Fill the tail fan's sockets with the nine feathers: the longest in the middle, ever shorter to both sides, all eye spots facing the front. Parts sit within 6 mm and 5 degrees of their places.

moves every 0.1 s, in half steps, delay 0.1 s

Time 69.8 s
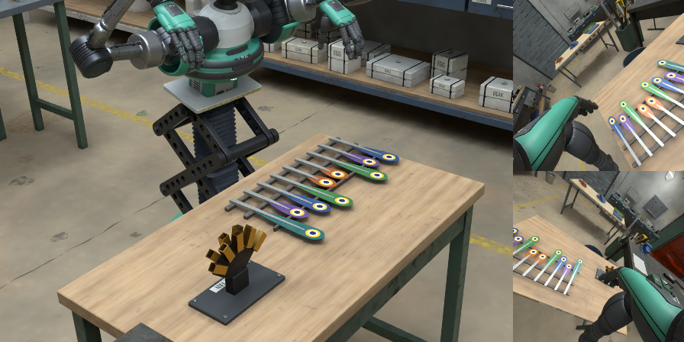C528 R449655691500600499567500426096t515488623i521606624m504606625r487607622l472604602e380667734 L545673744500600500433500575096t515512623i521394624m504394625r487393622l472396602e570655832

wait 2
Ri501500500r500489501l500498501
Ri502500500m501500500r500458494l502476507
Ri502500500m502500500r502437467l506446496
Rm502500500r503451448l507440468
Rl505463455
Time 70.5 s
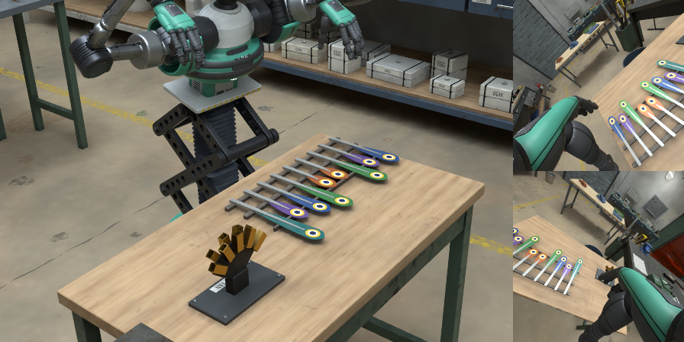C528 R449655691500600499567500426096t515488623i523605624m505606625r489549601l476561605e380667734 L545673744500600500433500575096t515512623i521394624m504394625r487393622l472396602e570655832

Rl501490466
Rl500500486
Ri500498501r500500495l500501494
R500498500t500506501i500491501m500494500
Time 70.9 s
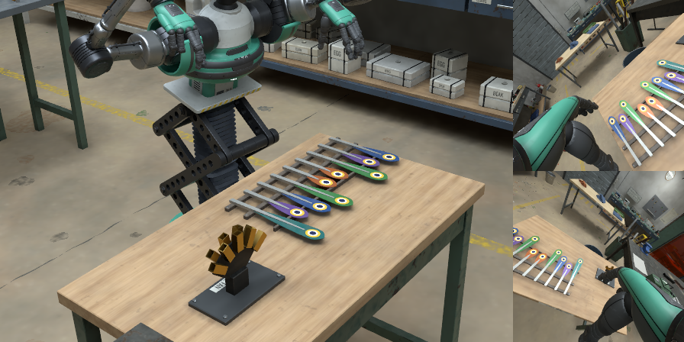C528 R449655691500600499567500426096t515488623i523605624m506606625r490540570l478538563e380667734 L545673744500600500433500575096t515512623i521394624m504394625r487393622l472396602e570655832

R500494500t500511501i500486501m500488500
Rt500512501i501488500m500488500
Rt500513500i501490500m500488500
Rt500512500i500489500m500488500
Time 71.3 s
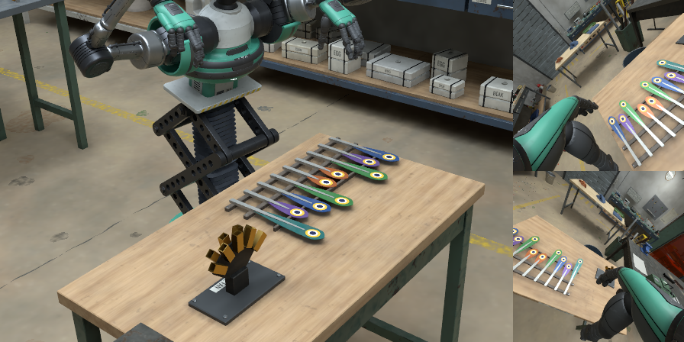C528 R449654691500600499567500426077t515500624i524591626m506594625r490540566l479539560e380667734 L545674744500600500433500575096t515512623i521394624m504394625r487393622l472396602e570655832

Rt500513500i500489500m500488500
Rt500512500i500489500m500488500
Rt500505500i500498500m500498500
Rt500498500i500499500m500499500
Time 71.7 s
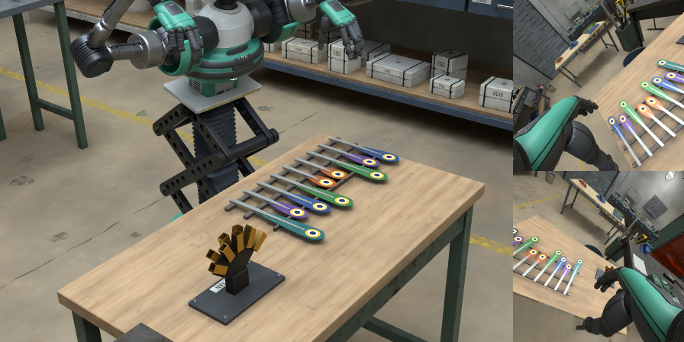C528 R449654691500600499567500426048t515515624i524577626m506579625r490540566l479539560e380667734 L545674744500600500433500575096t515512623i521394624m504394625r487393622l472396602e570655832

Rt500502500i500498500m500496500
Rt500504500 B499497504
B497493510
Rt501512498i499493498m500494498r500501499l500500499 L498498501 B495488517
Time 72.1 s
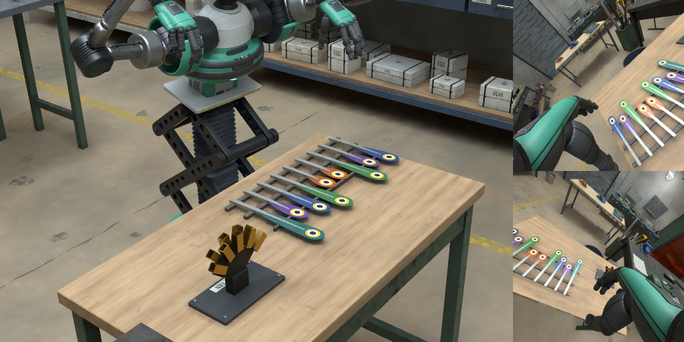C528 R450654690500600499568500427043t515518624i524575626m506575625r490540566l479539560e380667733 L546674744500600500432500574096t515512623i521394624m504394625r487393622l472396602e569655833

Rt500501500i500500499m501500500r500500499 B494483523
Ri500502500m500501500r499500500 B492478529
Rr500500501 B491474535
Rl501500501 B489470541
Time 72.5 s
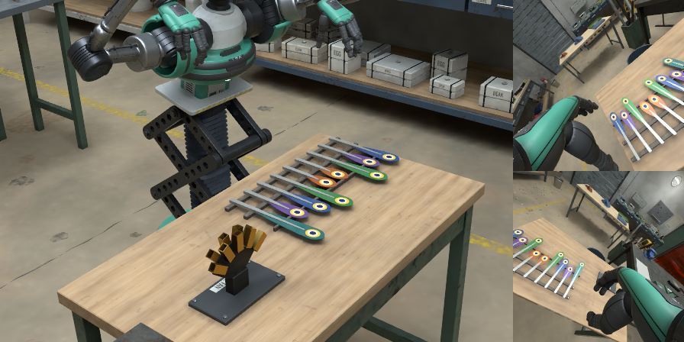C528 R453654687500600499574500432040t515519624i524575625m506575625r490540566l478539559e380667724 L544674749500600500427500568096t515512623i521394624m504394625r487393622l472396602e560655839

R498498501 B488466547
B487462552
B487459556
B486456559
